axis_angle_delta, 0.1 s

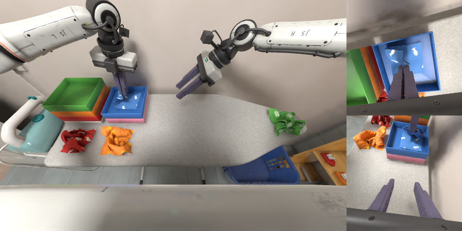R 502 -27 1008, 0 65 -76, 100 0 1, 50. L 510 212 996, 0 16 -99, -7 -98 -16, 3. Base. Head 0 55. Camera 142 0 1340, 57 0 -82, 0 -100 0

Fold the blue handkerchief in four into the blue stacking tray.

right position: 0.0 0.0 0.0
left position: 0.0 -0.9 -0.7; rotation: -0.68 -0.73 -0.06 0.3; gripper: 0.0
base: 0.0 0.0 0.0
head: -0.1 -0.1
